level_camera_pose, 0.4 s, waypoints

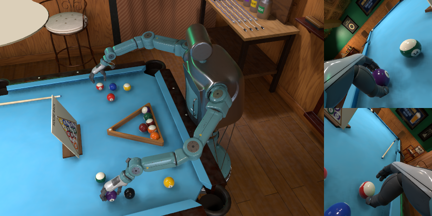R -436 1225 1586, 0 100 0, -96 0 -27, 63, tips 15 8 125, 21 86 126, 4 86 126. L -241 1271 717, -16 98 -9, 88 18 44, 51, tips 16 -13 124, 22 -80 125, 4 -79 125. Base. Camera 2063, 1 68 73, 100 -1 0
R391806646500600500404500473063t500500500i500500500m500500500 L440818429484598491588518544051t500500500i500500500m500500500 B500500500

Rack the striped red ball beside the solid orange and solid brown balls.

R391806647 L441804434483598492590519539036t501487498i499510499m500506499
